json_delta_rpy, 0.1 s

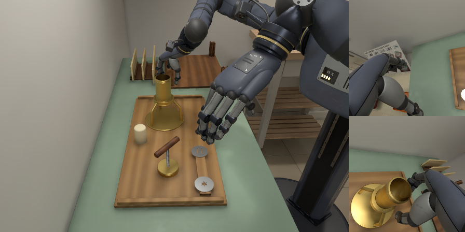R 476 -407 192, 0 0 -100, 32 -95 0, 54, tips 15 13 124, 23 85 125, 6 80 125, -9 41 66, -21 39 59. L 607 56 341, 0 0 -100, -100 0 0, 96, tips 15 12 123, 21 -106 124, 4 -106 125, -13 -107 122, -28 -104 102. Base. Camera 881 333 622, -41 -71 -58, -86 50 -1

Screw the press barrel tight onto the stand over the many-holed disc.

{"right": {"position": {"x": -0.1, "y": 0.1, "z": 0.5}, "rotation": {"roll": -0.1, "pitch": 0.1, "yaw": 1.0}, "grip": 0.42, "thumb": {"thumb_x": 0.5, "thumb_y": 8.7, "thumb_z": -0.9}, "index": {"index_x": 0.0, "index_y": -4.2, "index_z": 0.1}, "middle": {"middle_x": 0.0, "middle_y": -4.1, "middle_z": -0.4}, "ring": {"ring_x": -0.5, "ring_y": 0.0, "ring_z": -1.6}, "little": {"little_x": 0.3, "little_y": 0.0, "little_z": -2.0}}}
